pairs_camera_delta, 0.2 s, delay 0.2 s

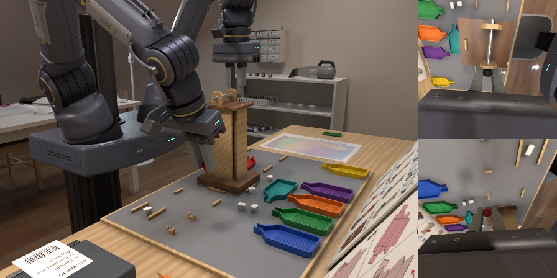R -8 49 670, 23 80 55, -81 -16 57, 17. L 67 -116 831, 1 96 27, -81 -15 57, 16. Base. Camera 354, -1 -96 -28

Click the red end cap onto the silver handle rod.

R: position x=+1 y=-44 z=+22 rotation rx=+14.1 ry=+2.8 rz=-10.2 grip=-17 | L: position x=+0 y=+0 z=+0 rotation rx=+0.0 ry=+0.0 rz=+0.0 grip=-16 | base forward=+0 left=+0 turn_left=+0.0
